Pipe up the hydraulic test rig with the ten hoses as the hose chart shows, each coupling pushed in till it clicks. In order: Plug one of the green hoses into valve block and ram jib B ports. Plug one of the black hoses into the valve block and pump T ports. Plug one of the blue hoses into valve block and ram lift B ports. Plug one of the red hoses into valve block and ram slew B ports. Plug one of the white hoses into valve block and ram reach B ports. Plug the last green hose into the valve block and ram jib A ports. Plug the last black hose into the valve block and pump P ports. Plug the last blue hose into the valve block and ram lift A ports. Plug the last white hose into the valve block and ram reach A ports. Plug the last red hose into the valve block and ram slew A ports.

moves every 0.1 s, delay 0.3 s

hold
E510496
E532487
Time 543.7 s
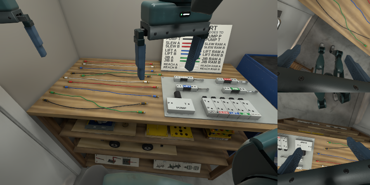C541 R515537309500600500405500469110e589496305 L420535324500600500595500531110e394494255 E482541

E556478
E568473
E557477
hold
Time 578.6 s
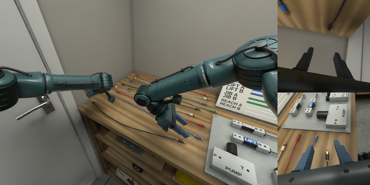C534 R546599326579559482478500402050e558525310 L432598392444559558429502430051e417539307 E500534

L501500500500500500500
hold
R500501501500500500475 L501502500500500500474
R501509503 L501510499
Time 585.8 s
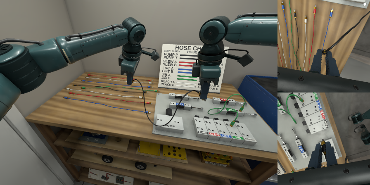C534 R558565339516599499468504405011e603509287 L490565367490596528478525406012e435525309 E500534

R511510505506501515500 L537509485496491484500
R512511506506501515500 L536510485496491484500
R512512506505502515500 L536511485496491484500e503512502
R511512506505502515500 L536512485496491484500
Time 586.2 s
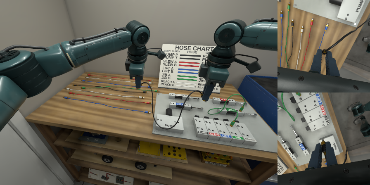C534 R562568341497600505465504406011e614516280 L503568361507597523494523403012e437531310 E500534

R511514506506502515500 L536513485496491484500
R511516506506502515500 L536515486496491483500
R511519505506502515500 L536518486497491483500
R512523506505502514500 L535522486497491484500
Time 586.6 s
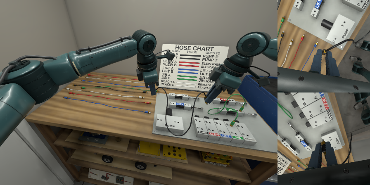C534 R567573344474596513462503407011e623525273 L519573355527594519512517402012e439537311 E500534

R511530505505501513500e509515485 L534529486496491485500
R510536504505501512500 L531535488496492486500
R507533503503501508500 L520534492498495491500
R503525501 L509527496500498495500e500515498
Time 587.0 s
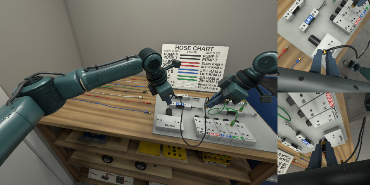C534 R571583346454586521459501409011e628534266 L535582349547586520529507404012e440549311 E500534

R500513500 L502515499
hold
R500500500500500500500
L500500500
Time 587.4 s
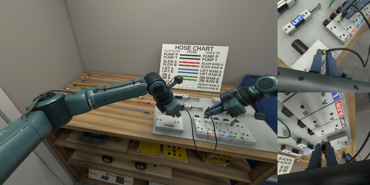C534 R573595347446580524459500409011e629538264 L542594346556580521535500406012e441556310 E500534

hold
hold
hold
L500499501
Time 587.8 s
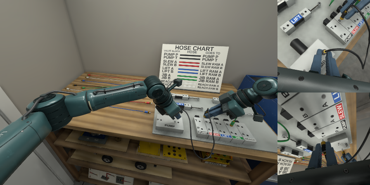C534 R573596347446580525459500409011e629538264 L542595346556580521535500406012e441557310 E500534

hold
hold
hold
R496506501 L503506501
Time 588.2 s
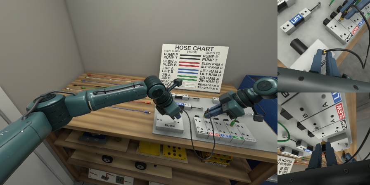C534 R573596347446580525459500409011e629538264 L542595346556580521535500406012e441556310 E500534

R493511502 L506512502
R493513503 L506513502
R495511502 L505510501
R498509500 L502508500
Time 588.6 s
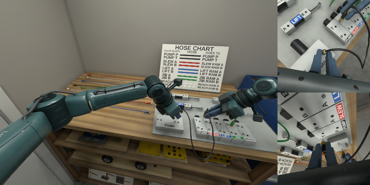C534 R572597348446580525459500409011e628538266 L543597347556580521535500406012e442558310 E500534

R500506500 L501507500
R500506500 L500506501
R500505500 L500505500
R500504500
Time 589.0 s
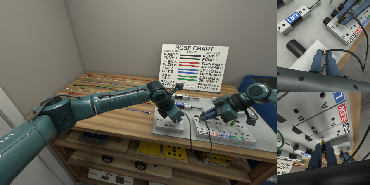C534 R570602348446580525459500409011e628539267 L545601347556580521535500406012e444560309 E500534

hold
L499503500499500501500
hold
R500503500
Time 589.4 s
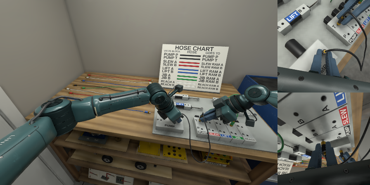C534 R571603348446580525459500409011e628540267 L545602347556580522535501406012e444560309 E500534

R500507500 L499507500
R500512500 L499512500
R500515500 L499516500
R500517500 L500518500
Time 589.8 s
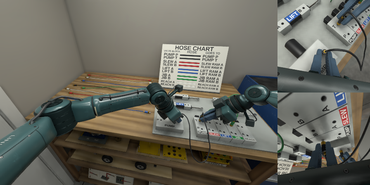C534 R571603348446580525459500409011e628540268 L545602347556580521535500406012e444561309 E500534

R500518500 L500518500
L499514500
L499514500
R500513500 L499513500
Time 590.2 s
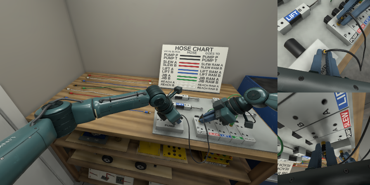C534 R571605349445579526459501409011e628541268 L546604348558579522535501406012e444562309 E500534

R500506500 L499506500
R500500500 L499500500
R500498500 L499499500
hold
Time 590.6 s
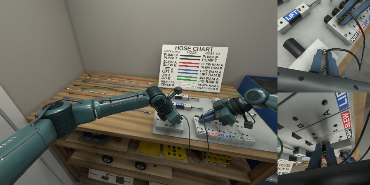C534 R571605349445579526459501409011e628541268 L545604348557579522535501406012e444562309 E500534

hold
hold
hold
R499499500
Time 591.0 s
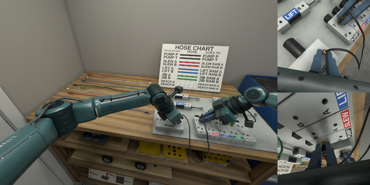C534 R570605348446580524459500409011e627541268 L545604347556580521535500406012e444561309 E500534

R499500500500500501511 L499500500500500500511
hold
L500500500
hold
R501499499 L499498499
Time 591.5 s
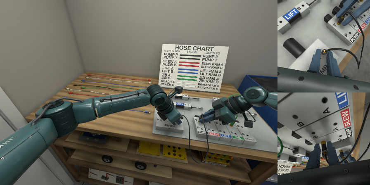C534 R570605349445580525459500409022e627541268 L545604347556580521535500406020e444562309 E500534

R507490497 L493489497
R513478494e505493487 L486477495
R517466492e506490484 L482465494
R516458492500500499528 L479457494500500501528
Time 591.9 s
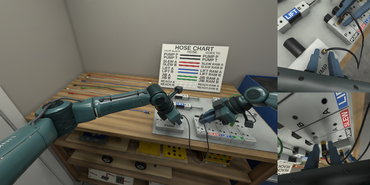C534 R571604348445580524459499409022e627541268 L545603347556580521535500406023e444561309 E500534

R510459494499499495500 L473459500500502505500e483471503
R502463498498497491500 L466465506500504510500
R494471501497496487500 L460473511500506514500
R490479502497496484500 L456481514500507517500
